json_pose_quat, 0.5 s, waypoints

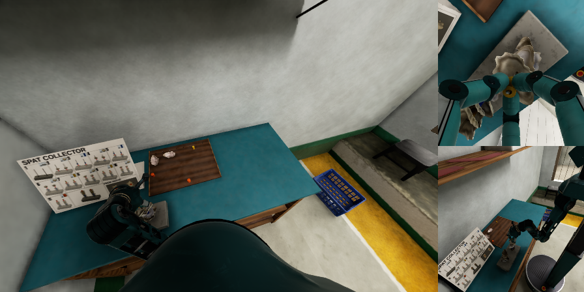R 327 288 205, 22 11 -97, -89 -39 -25, 7, tips 0 -12 152, 9 5 152, -12 7 151. Base. Camera 108 -7 785, 64 -6 -77, -10 -100 0
{"arm": {"position": [0.327, 0.288, 0.205], "rotation": [0.106, -0.830, 0.544, -0.064], "gripper": 0.007, "thumb": [0.000, -0.012, 0.152], "index": [0.009, 0.005, 0.152], "middle": [-0.012, 0.007, 0.151]}, "base": [0.000, 0.000, 0.000]}

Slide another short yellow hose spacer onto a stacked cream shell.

{"arm": {"position": [0.325, 0.287, 0.194], "rotation": [0.105, -0.830, 0.543, -0.064], "gripper": 0.014, "thumb": [0.000, -0.015, 0.152], "index": [0.012, 0.007, 0.152], "middle": [-0.015, 0.009, 0.152]}}
